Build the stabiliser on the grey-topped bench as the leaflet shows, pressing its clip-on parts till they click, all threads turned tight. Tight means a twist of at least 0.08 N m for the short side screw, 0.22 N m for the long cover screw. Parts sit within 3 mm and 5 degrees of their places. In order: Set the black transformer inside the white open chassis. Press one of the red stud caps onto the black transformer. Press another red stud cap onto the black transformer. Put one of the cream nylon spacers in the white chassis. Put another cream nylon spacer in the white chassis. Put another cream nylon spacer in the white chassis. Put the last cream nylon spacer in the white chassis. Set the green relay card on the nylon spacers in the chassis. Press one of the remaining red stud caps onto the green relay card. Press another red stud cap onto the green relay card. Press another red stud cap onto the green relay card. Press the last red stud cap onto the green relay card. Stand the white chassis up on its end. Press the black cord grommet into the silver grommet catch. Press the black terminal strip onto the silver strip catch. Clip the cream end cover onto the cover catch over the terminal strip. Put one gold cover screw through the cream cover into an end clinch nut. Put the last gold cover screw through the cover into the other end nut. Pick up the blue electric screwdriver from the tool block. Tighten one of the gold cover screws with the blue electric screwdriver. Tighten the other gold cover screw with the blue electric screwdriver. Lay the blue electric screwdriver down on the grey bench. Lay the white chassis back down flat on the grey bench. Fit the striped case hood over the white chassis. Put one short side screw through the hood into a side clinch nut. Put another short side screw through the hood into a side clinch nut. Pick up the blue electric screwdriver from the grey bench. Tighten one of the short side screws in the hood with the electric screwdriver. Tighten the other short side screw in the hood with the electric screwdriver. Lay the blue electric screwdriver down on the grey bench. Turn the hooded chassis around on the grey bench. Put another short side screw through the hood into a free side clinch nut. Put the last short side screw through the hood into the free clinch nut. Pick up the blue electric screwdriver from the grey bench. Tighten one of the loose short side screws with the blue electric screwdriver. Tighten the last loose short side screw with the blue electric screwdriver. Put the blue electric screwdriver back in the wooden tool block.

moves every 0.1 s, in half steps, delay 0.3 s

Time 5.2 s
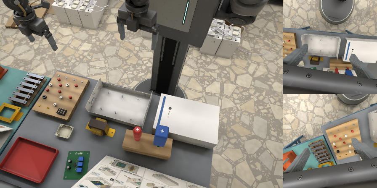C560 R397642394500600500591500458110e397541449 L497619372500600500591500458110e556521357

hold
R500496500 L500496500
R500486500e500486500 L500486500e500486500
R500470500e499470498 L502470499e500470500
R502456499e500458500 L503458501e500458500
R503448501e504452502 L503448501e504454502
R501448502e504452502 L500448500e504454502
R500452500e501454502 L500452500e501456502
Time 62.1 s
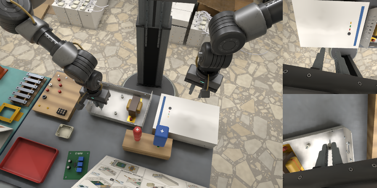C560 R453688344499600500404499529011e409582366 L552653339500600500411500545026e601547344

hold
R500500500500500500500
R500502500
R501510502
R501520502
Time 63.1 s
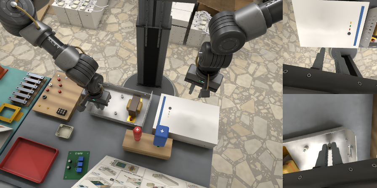C560 R453692344499600500404499529011e410586366 L552653339500600500411500545026e601547344

R500510500
R500506500
hold
hold
R500502500500500500513
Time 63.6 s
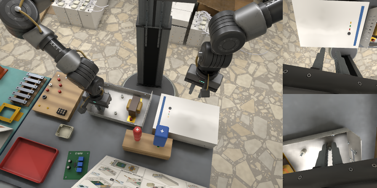C560 R453696344500600500404500529011e411589367 L552653339500600500411500545026e601547344

R500500500
hold
hold
hold
hold
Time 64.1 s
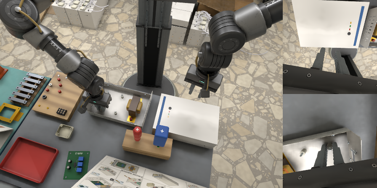C560 R453696344499600499404500529022e411589367 L552653339500600500411500545026e601547344

hold
R500472500
R501442502
R497418502
R488414508500500500504
R457434522e451448521
R420466539e424460542
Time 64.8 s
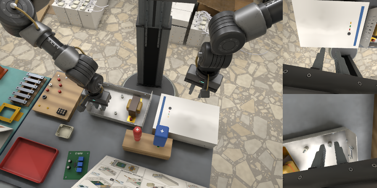C560 R453691344499600499404500529024e409585367 L552653339500600500411500545026e601547344

R397488548
R393498553
R397498551
R398500549
R398500549
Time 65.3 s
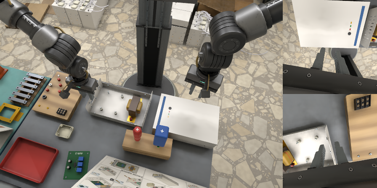C560 R439677351499600499404500529028e394574374 L552653339500600500411500545026e601547344

R397500551e435486583
R395500552502500499500e442488585
R400502548e447500589
R411512543e455516586
R427520535
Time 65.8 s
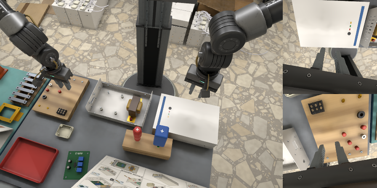C560 R411677363500600499404500529028e373572395 L552653339500600500411500545026e601547344

R454534521
R480540509
R494528502
hold
hold
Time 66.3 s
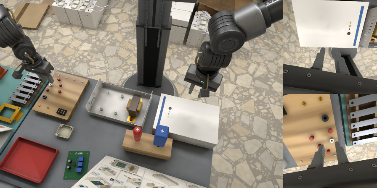C560 R390681373500600500404501529028e362574413 L551652339500600500411500545026e601547344

hold
hold
hold
R500520500
R500538500500500500472
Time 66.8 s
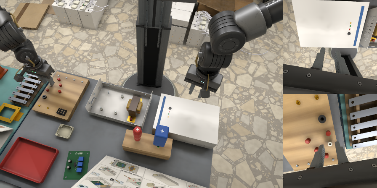C560 R389685373500600500404500529028e363576413 L552653339500600500411500545026e601547344

R500530500
R500512500
R502502499500500500500
R501500502
hold
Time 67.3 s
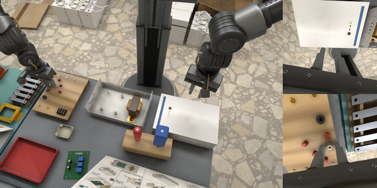C560 R389690373500600500404500529020e364579412 L552653339500600500411500545026e601547344

hold
hold
hold
R500472500
R504442499
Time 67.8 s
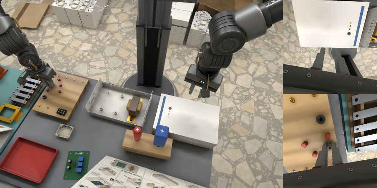C560 R389690373500600500404500529012e364579411 L552653339500600500411500545026e601547344

R527428496
R553436493
R581460488e521484452
R602484487e536494428
R609500487
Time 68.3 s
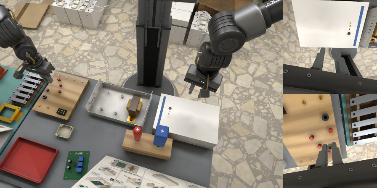C560 R392679373500600500404500529012e362575414 L551653339500600500411500545026e601547344

R611500485
R609500487
R610500488
R612500487
R612500487e587510417
